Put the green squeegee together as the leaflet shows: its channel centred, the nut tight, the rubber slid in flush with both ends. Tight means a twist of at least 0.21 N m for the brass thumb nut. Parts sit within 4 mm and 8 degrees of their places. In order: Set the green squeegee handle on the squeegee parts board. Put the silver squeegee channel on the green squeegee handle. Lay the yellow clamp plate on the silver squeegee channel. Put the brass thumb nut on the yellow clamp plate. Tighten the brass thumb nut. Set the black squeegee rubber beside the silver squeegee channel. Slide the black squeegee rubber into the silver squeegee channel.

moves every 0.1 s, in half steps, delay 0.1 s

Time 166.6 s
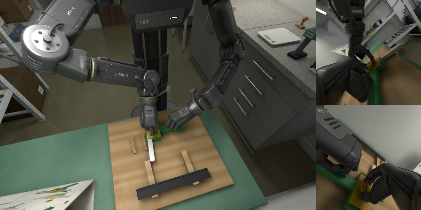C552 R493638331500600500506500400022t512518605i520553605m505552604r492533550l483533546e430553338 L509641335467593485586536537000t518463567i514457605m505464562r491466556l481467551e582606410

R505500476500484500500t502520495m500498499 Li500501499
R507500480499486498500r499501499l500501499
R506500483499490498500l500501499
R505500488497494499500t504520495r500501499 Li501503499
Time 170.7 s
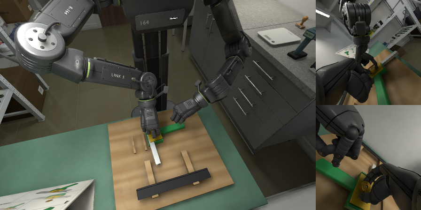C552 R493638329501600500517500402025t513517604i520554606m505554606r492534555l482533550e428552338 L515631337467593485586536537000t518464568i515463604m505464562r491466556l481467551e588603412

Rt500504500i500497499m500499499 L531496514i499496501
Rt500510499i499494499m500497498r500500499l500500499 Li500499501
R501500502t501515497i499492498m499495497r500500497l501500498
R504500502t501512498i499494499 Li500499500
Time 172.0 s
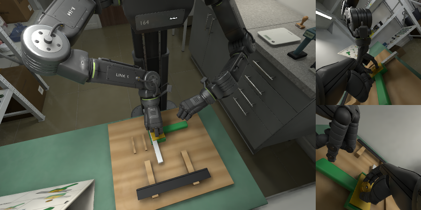C552 R496638330501600500517500401024t512517605i520554606m504554605r492533552l482533547e431553337 L519630339467593484586537537000t518463567i515461604m505464562r491466556l481467551e592602416

Rt500497500i500503500m500503500
Rt500494500i500510500m500509500r500500501l500500501
Rt500496500r500500502
Rt501499500m501506500l500500501
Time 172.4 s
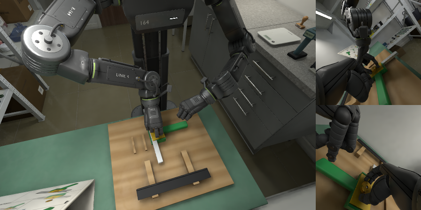C552 R496638330501600500517500401035t512513605i520561606m504560605r492533553l482533548e431553337 L520630339467593484586537537000t518463567i515461604m505464562r491466556l481467551e592602416

Rr500500502l501500501
Rt500502500l501500501
Rt500501500l500500501
Rl500500501
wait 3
R501494502
R501488502
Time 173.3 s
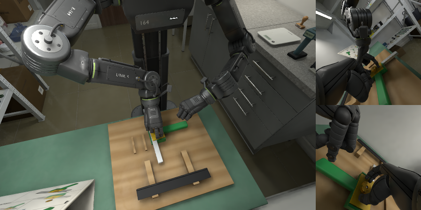C552 R496638330501600500517500401038t513514605i520565606m505564605r492533555l482532550e431553337 L520630339467593484586537537000t518463567i515461604m505464562r491466556l481467551e592602416

R499476503
R499462503e495472499
R499458503
R499462503
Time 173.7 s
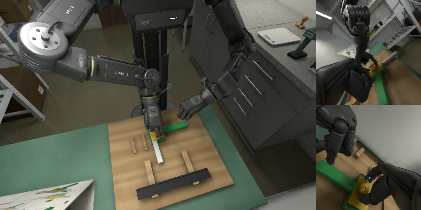C552 R497635330501600500517500401038t513514605i520565606m505564605r492533555l482532550e430551337 L520630339467593484586537537000t518463567i515461604m505464562r491466556l481467551e592602416

R498476501
R498486501
hold
hold
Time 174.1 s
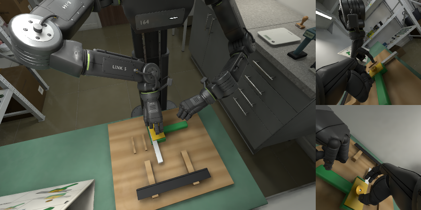C552 R496630330501600500517500402038t513514605i520565606m505564605r492533555l482532550e429547337 L520630339467593484586537537000t518463567i515461604m505464562r491466556l481467551e592601416

hold
hold
hold
R499498503 L501500502
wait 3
B500497500
B500486500
B500472500
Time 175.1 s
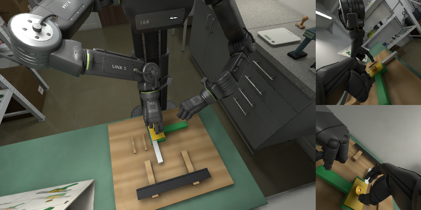C552 R496630330501600500517500401038t513514605i520565606m505564605r492533555l482532550e429547337 L520630339467593484586537537000t518463567i515461604m505464562r491466556l481467551e592601416

R491500501 B500459501
B500450501
B500444500
B500443500
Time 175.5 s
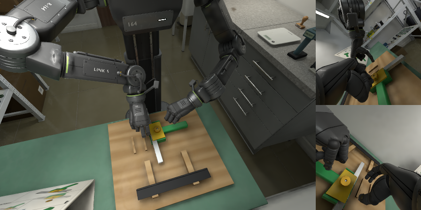C552 R481630326501600500517500402038t513514605i520565606m505564605r492533555l482532550e413547333 L505630335467593484586537537000t518463567i515461604m505464562r491466556l481467551e577602412

B500446500
B500454501
B501466500
L505498504500500500500 B501481500
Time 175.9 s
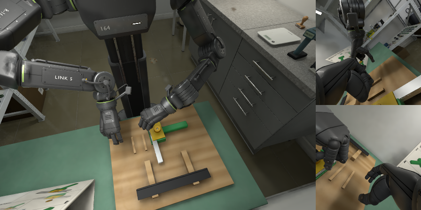C552 R459630320501600500517500402038t513514605i520565606m505564605r492533555l482532550e392547327 L482630329467593484586536537000t518463567i515461604m505464562r491466556l481467551e555601406

L509500504
hold
hold
hold
